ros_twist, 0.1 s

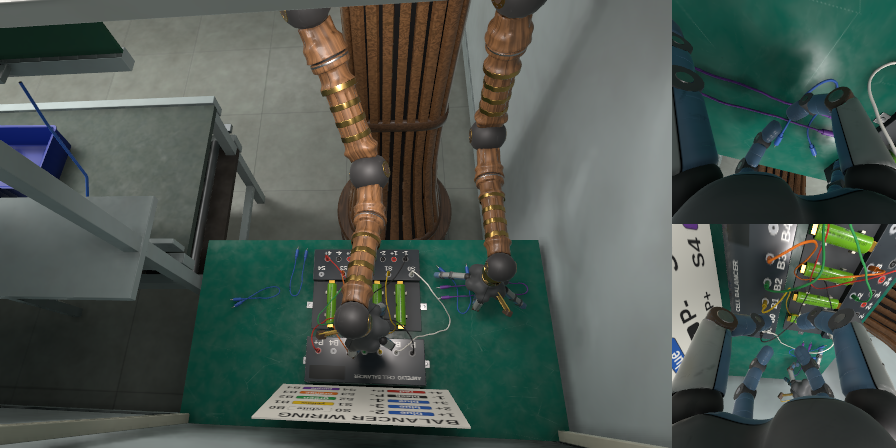R 755 -96 264, -7 11 -99, -84 54 12, 56, tips 0 -37 178, 38 0 179, 0 38 179, -38 0 179. L 579 264 40, -1 0 -100, 94 -34 -1, 18, tips 0 18 163, 143 0 160, 0 -19 163, -146 0 157. Base. Camera 934 -63 1466, -39 -11 -92, -4 99 -10

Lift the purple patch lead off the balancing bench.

right_twist: {linear: {x: 0.000, y: 0.000, z: 0.000}, angular: {x: 0.00, y: 0.00, z: 0.00}}
right_gripper: {position: 0.056}
right_thumb: {thumb_x: 0.000, thumb_y: 0.000, thumb_z: 0.000}
right_index: {index_x: 0.000, index_y: 0.000, index_z: 0.000}
right_middle: {middle_x: 0.000, middle_y: 0.000, middle_z: 0.000}
right_ring: {ring_x: 0.000, ring_y: 0.000, ring_z: 0.000}
left_twist: {linear: {x: 0.008, y: 0.019, z: -0.083}, angular: {x: 0.00, y: -0.03, z: 0.04}}
left_gripper: {position: 0.015}
left_thumb: {thumb_x: 0.000, thumb_y: 0.000, thumb_z: 0.000}
left_index: {index_x: 0.000, index_y: 0.000, index_z: 0.000}
left_middle: {middle_x: 0.000, middle_y: 0.000, middle_z: 0.000}
left_ring: {ring_x: 0.000, ring_y: 0.000, ring_z: 0.000}
cmd_vel: {linear: {x: 0.000, y: 0.000}, angular: {z: 0.00}}
